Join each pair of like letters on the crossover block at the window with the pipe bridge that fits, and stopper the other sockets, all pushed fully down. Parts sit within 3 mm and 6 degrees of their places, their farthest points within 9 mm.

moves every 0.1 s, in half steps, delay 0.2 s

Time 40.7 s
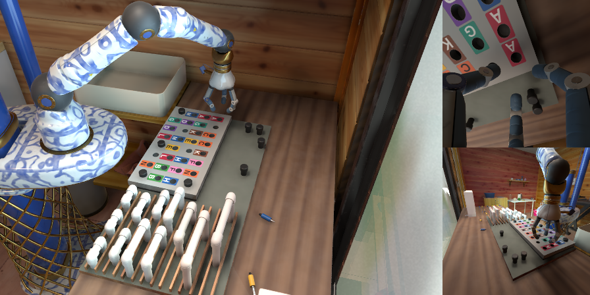C541 R510704544500600500595500531048t500468647i528516646m472516646e454606496

R574528476500524498500
R551530484500516498500
R526526494500508498500
R510516497
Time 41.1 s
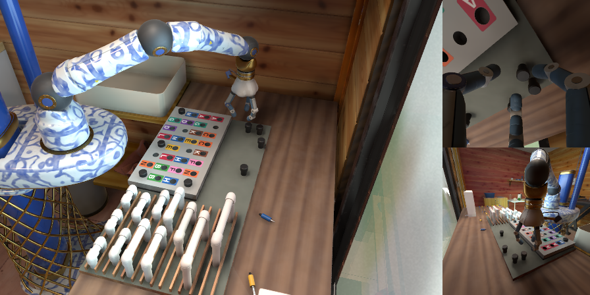C541 R528708537500600500599500511048t500468647i528516646m472516646e462619498

hold
R500500500
hold
R498502500t500503500i499499500m502499500
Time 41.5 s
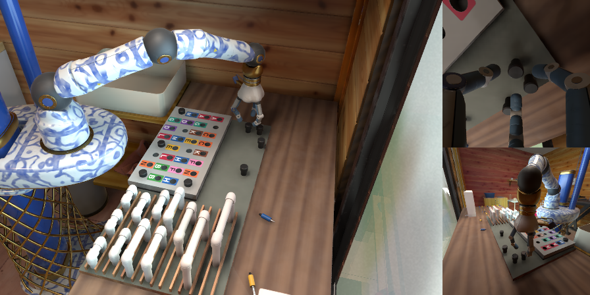C541 R532711536500600500600500507048t500468647i528516646m472516646e464623499

R498514500t500509500i494496500m507496500
R498526500t500512500i491494500m510494500
R500530502t500512500i490495500m510494500
R500524500t500506500i490495500m509495500
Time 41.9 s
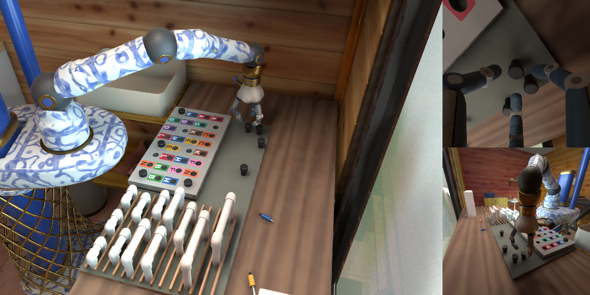C541 R532713536501600500600499507044t500471647i527515646m474515647e464624499

R500514500t500506500i496498500m505498500
Rt500501500i499499500m502499500
Rt500513493i486492492m515492491
Rt500524486i472484481m528483480
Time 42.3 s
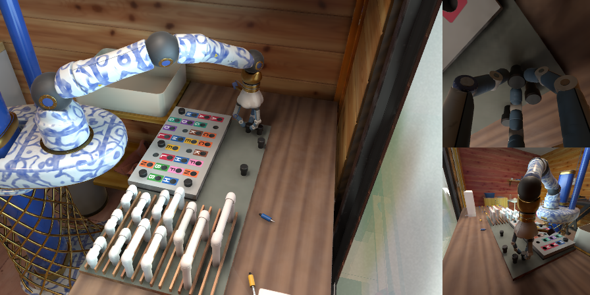C541 R531718537500600500600500507023t500481647i517510647m483509647e465626500

Rt500529481i466480472m534480471
Rt500529480i465479470m535479469
Rt500529481i465479470m536479469
Rt500529481m536479469
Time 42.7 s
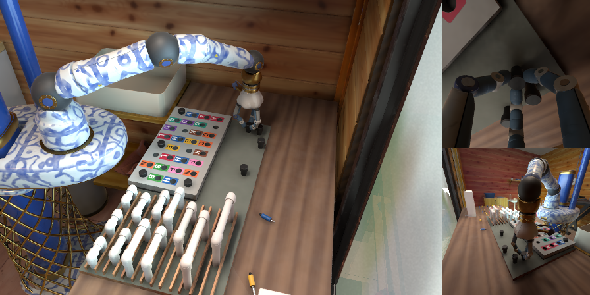C541 R532718537501600500600499507019t500484646i516510646m485509646e465626500

R498496500e499500492
R492480499
R484464497
R460452497
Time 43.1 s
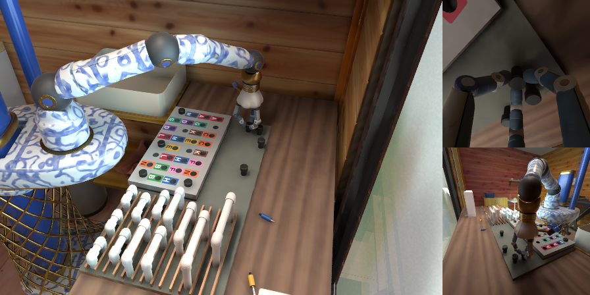C541 R531717537500600500600500507018t500484645i516510645m485509646e465626499

R435450495
R419458492
R411472493
R413490493
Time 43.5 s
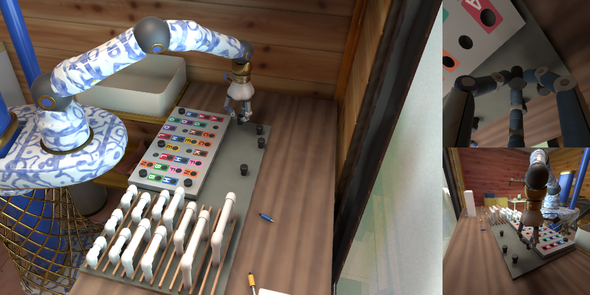C541 R521707536501600500600499507018t500484645i516510645m485509646e460614495

R423504494
R447514494
R472518496e497496492
R488514499
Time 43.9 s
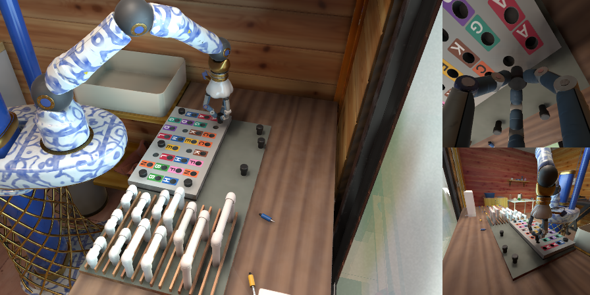C541 R504706535501600500600499507018t500484645i516510645m485509646e450600492

hold
hold
hold
R500506500
R500512500
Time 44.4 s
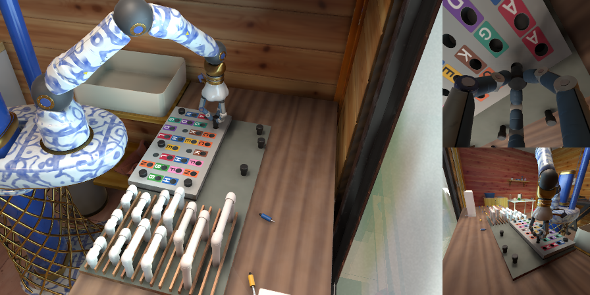C541 R501709534501600500600499507018t500484645i516510645m485509646e450599491

R500514500
R500516500
R498522500i464479469m536479468
R500526500
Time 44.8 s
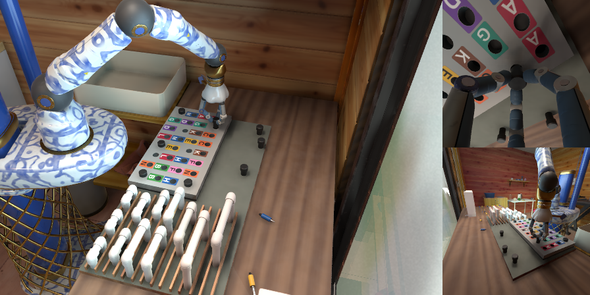C541 R502711534501600500600499507018t500484645i516510645m485509646e451600491

R500532500
R500534500
R500524500
R500514500t500529480i465479471m536479469
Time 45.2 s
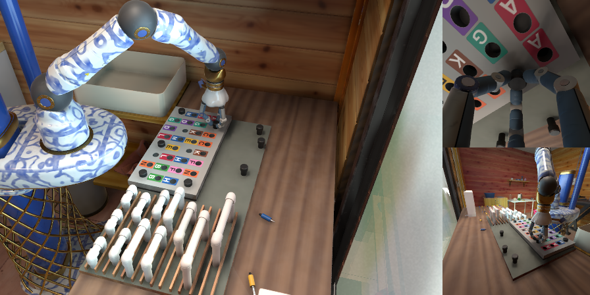C541 R501715534501600500600499507018t500484645i516510645m485509645e453603492

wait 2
R500506500t500516492i480488489m521488488
R500502500t500500501i499500500m501500500
R500502500t500499500i501500500m499500500
R500502500t500499500i501501500m499501500
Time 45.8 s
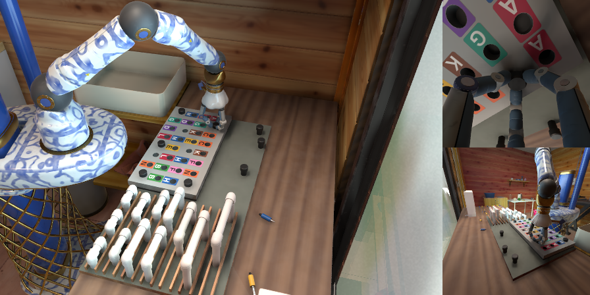C541 R501716534501600500600499507018t500484645i516510645m485509645e453603493

Rt500499499i501500499m499500499
Rt500498499i501501499m499501499
Rt500494500i505502500m496503500
Rt500492501i506503501m495503501
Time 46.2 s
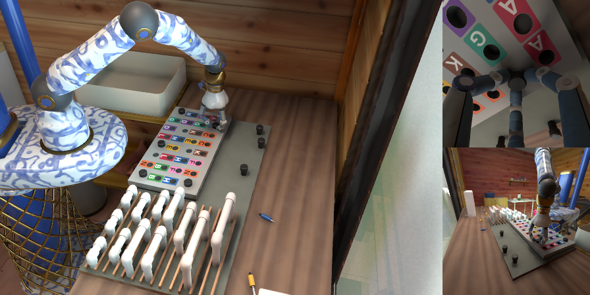C541 R501717534501600500600499507024t500482646i518511645m482510646e453603493

R502496500t500494501m496503501
R506482500t500491501i508505501m493504501
R516464499i505503501
R542454499m495503500
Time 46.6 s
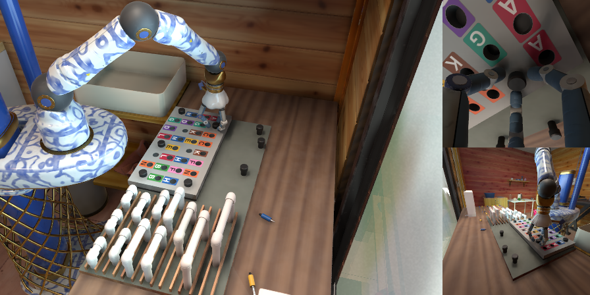C541 R502716534501600500600499507035t500475646i523513646m478512646e453603493

R568452499
R584462499
R590476499
R594490499
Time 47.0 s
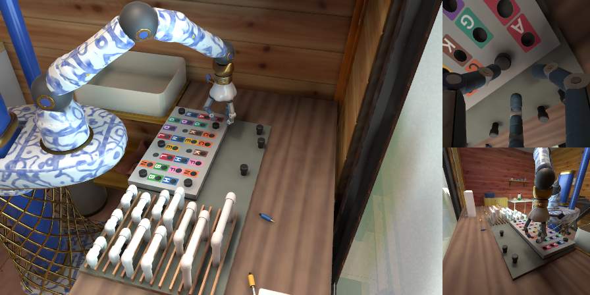C541 R510707534500600500600500507048t500468647i527516646m473516646e453604492

R596502501
R588516499
R574530498
R546534498
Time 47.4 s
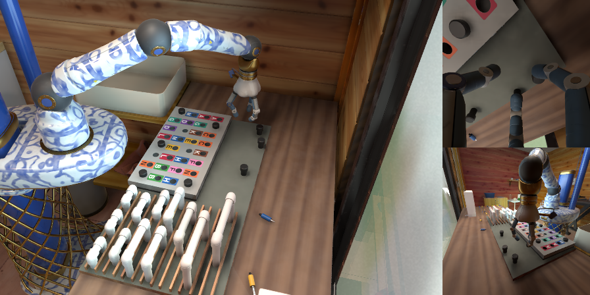C541 R530704534500600500600500507048t500468647i527516646m472516646e462618497

R522530500
R508516501
R504506502
hold
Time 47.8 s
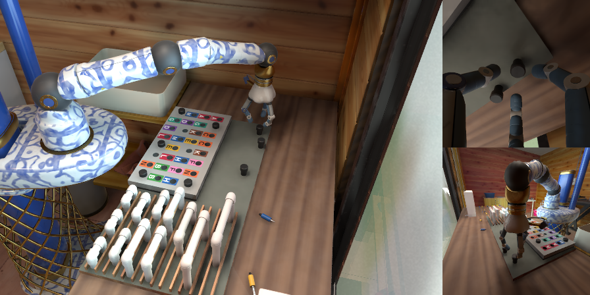C541 R541710533500600500600500507048t500468647i528516646m472516646e467635503

hold
R500514500t500503500i498499500m502499500
R500528500t500508500i493496500m507496500
R500532500t500512500i490494500m510494500
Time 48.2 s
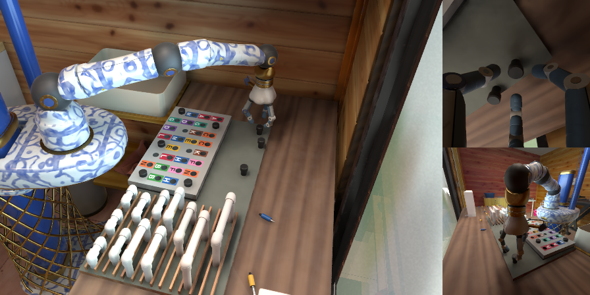C541 R542711534500600500600500507048t500468647i528516646m472516646e467636504

R498526500t500512500i490494500m510494500
R498514500i491495500m510494500
Rt500508497i489494496m510494496
Rt500519490i477486485m523487485
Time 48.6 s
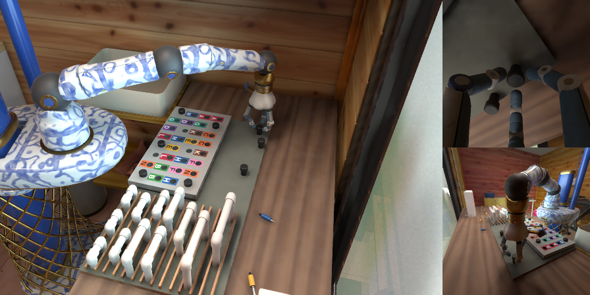C541 R541717534500600500600500507029t500479647i519511647m480511647e467638504

Rt500529481i466480471m534481471
Rt500530480i464479468m536480469
Ri464480469
hold
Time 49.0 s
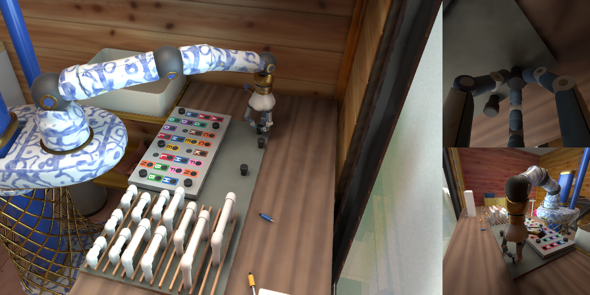C541 R541718534501600500600499507019t500483646i516508646m484509645e467639504

hold
R492480499
R480458498e492448473
R452446496e481412457
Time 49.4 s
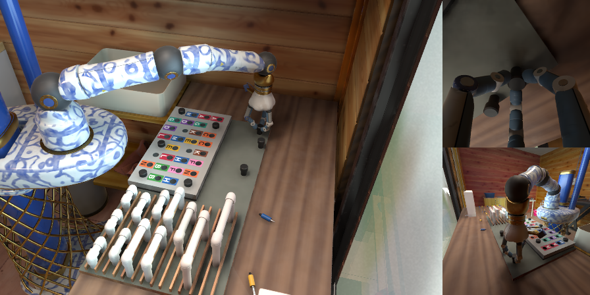C541 R541718534501600500600499507018t500484645i515509645m484509645e467639504

R425446494
R405454493
R399464492
R397474492
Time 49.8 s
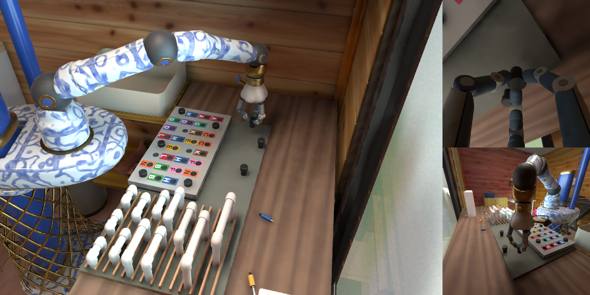C541 R532708533501600500600499507018t500484645i515509645m484509645e463621496

R395482492
R393488494
R395492492e447442484
R395498494e447450486
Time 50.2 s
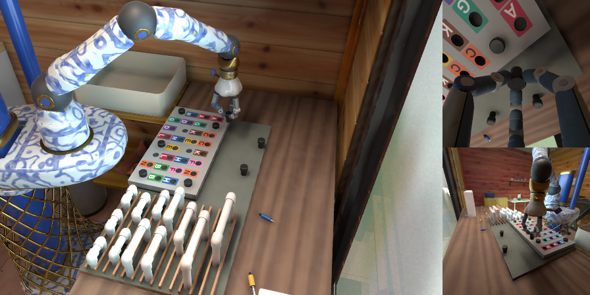C541 R510702532502600500600498507018t500484645i515509645m484509645e451600490

R397506492
R403518493
R417528494
R444530496
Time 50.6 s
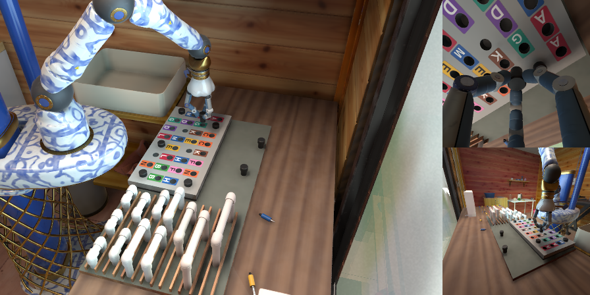C541 R487702530502600500600498507018t500484645i515509645m484509645e439588488

R472526498
R490516501
hold
hold
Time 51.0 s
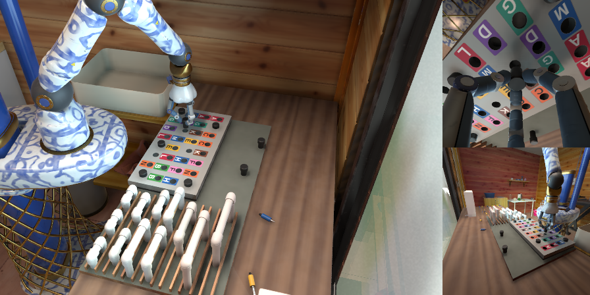C541 R474708530501600500600499507018t500484645i515509645m484509645e435586490

hold
R500506500
R500514500
R500516498
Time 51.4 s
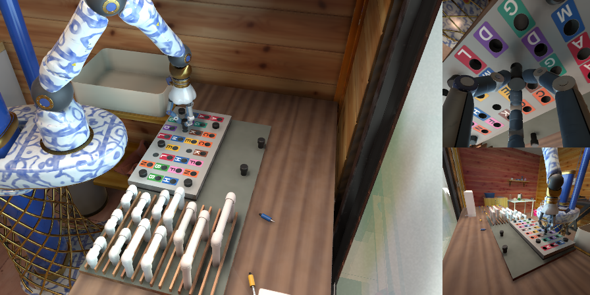C541 R474709530501600500600499507018t500484645i515509645m484509645e435586490

R500516498
R498520500
R500526502t500528482
R500532500
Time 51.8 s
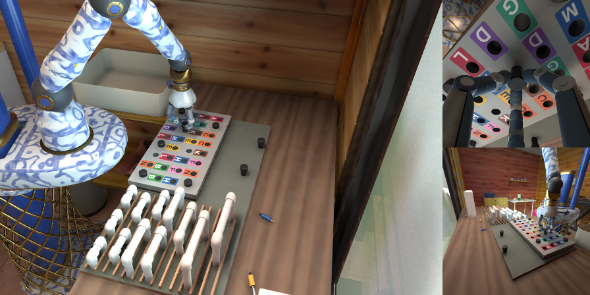C541 R474712529501600500600499507018t500484645i515509645m484509645e437587491

R500532500
R500524500
hold
hold
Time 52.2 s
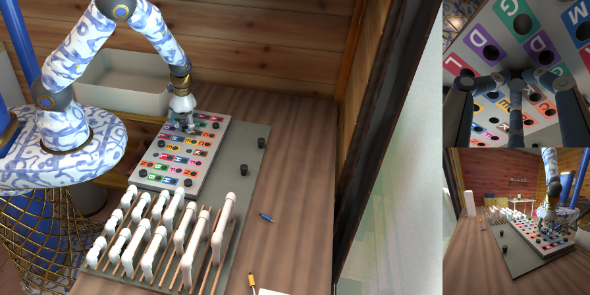C541 R474717530501600500600499507018t500484645i515509645m484509645e440590492

R500506500t500522487i472484480m528484480
R500502500t500508496i489494495m511494495
R500502500t500499500i500500501m500500501
Rt500499500i501500500m499500500
Rt500499500i501501500m499501500
Rt500498500i501501499m499501499
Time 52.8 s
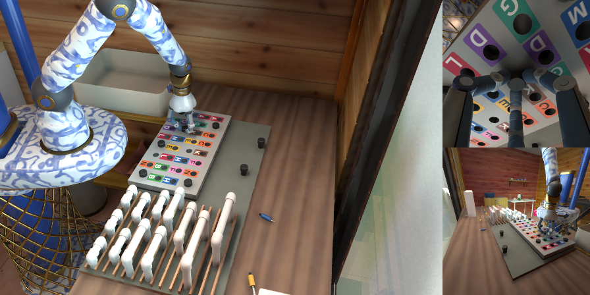C541 R474717530501600500600499507021t500483645i516509646m483509646e440590492

R500500498t500497499i502502499m498502499
Rt500497499i503502499
Rt500498500
R500494500t500496501i504502501m497502501
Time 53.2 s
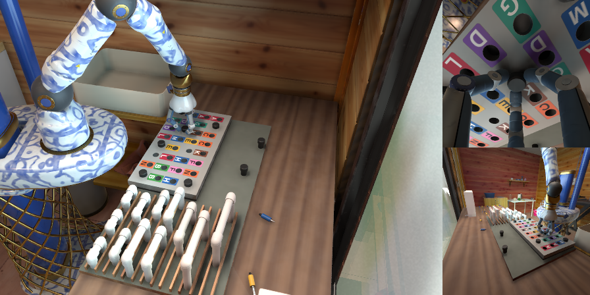C541 R474717530501600500600499507025t500480645i518510645m481510645e440590492

R504476500t500491501i507504501m493504501
R516458497t500491501i507504501m493504501
R547452490t500493501i506503501e496496472
R579454484m497502501e514510469
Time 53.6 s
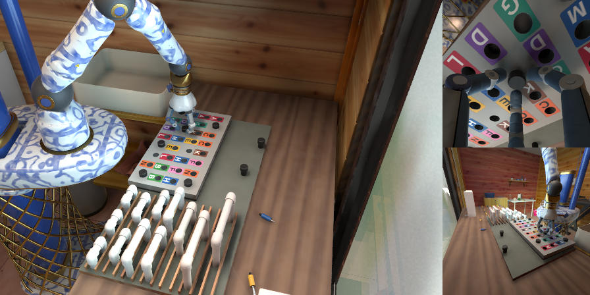C541 R474715529501600500600499507034t500475645i522513646m478512646e439589492

R597468478t500498501e528524474
R601480478
R605490478
R607496478
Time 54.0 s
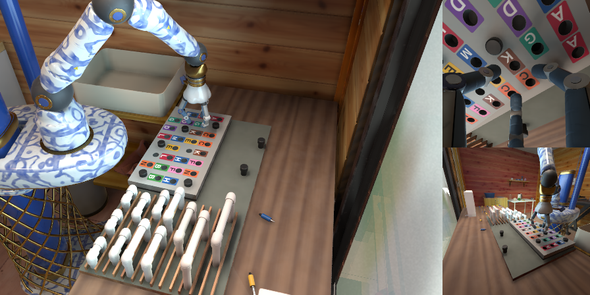C541 R489705526500600500600500507047t500468646i528516646m473516647e441590486

R605500478
R605500478
R605504478
R603510480
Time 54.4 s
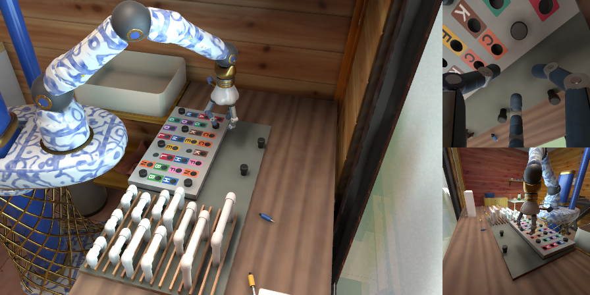C541 R512704521500600500600500507048t500467647i528516646m472516647e451601484

R595522481
R583530484
R555530490
R528526496
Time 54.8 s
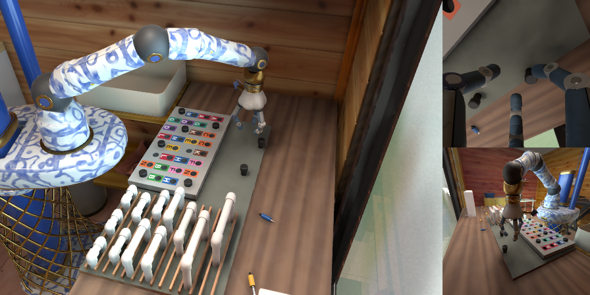C541 R534706516499600500600501507048t500467647i528516646m472516647e462618487

R510516499
hold
hold
hold
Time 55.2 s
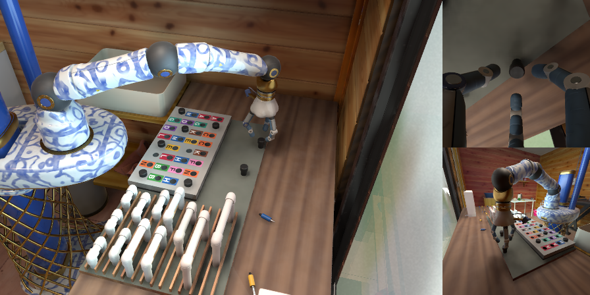C541 R541711515500600500600500507048t500467647i528516646m472516647e466629490

R500514500t500504500i497499500m503498500
R500528500t500509500i492496500m508495500
R500530500t500512500i490494500m511494500
R500524500t500512500i490494500m511494500
